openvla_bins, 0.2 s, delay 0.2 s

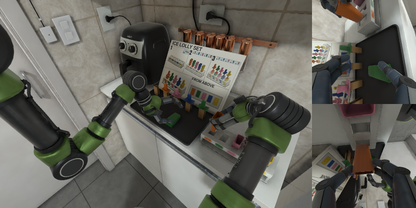R 236 52 557, -39 31 87, -69 53 -50, 41, tips 0 -31 145, 12 27 146, -12 28 146. L 82 39 664, 86 29 42, -42 86 28, 66, tips 0 42 146, 12 -41 147, -12 -41 146. Base. Camera 1489, -9 -75 -66

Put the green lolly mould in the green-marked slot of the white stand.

128 128 128 128 128 128 53 128 128 128 128 128 128 128 128 128 128 127 133 164 132 162 134 128 128 128 128 128 128 128 128 128 128 128 128
